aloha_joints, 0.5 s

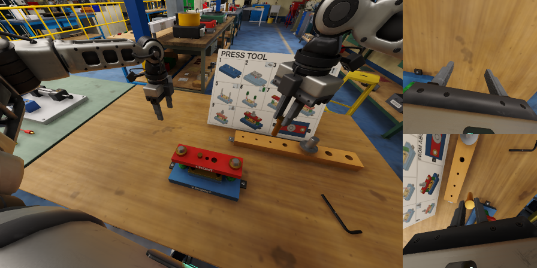R joints 100 27 -84 93 100 -100 -60, 447 -87 185, 0 0 -100, -80 -61 0, 21. L joints 101 54 -103 91 -83 86 -51, 481 300 93, 0 0 -100, 100 5 0, 72. Torso joints 414. Base. Head 19 46. Camera 116 26 409, 66 22 -72, 32 -95 0
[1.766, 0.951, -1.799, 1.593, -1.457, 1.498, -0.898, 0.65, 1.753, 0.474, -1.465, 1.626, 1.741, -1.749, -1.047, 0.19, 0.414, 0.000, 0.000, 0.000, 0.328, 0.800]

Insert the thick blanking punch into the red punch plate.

[1.765, 0.952, -1.800, 1.595, -1.458, 1.496, -0.897, 0.65, 1.794, 0.206, -1.420, 1.752, 1.824, -1.717, -0.758, 0.00, 0.415, 0.000, 0.000, 0.000, 0.330, 0.799]
